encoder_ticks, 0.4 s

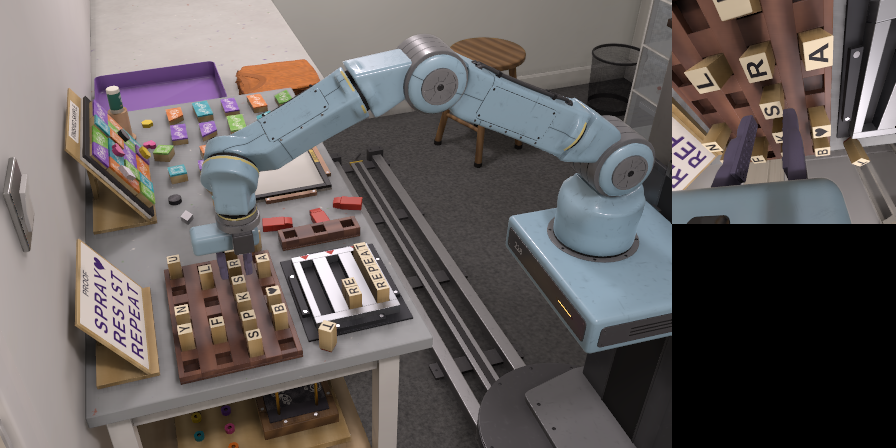R joints -1 55 1 61 -22 76 -112, 722 11 58, 0 0 -100, -100 -3 0, 28. Torso joints 505. Base. Camera 779 939 794, -18 -79 -58, -97 25 -3
2042,2669,2057,2740,1799,2913,775,28,505,0,0,2048

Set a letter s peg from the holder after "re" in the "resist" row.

2044,2684,2060,2751,1807,2882,787,28,505,0,0,2048
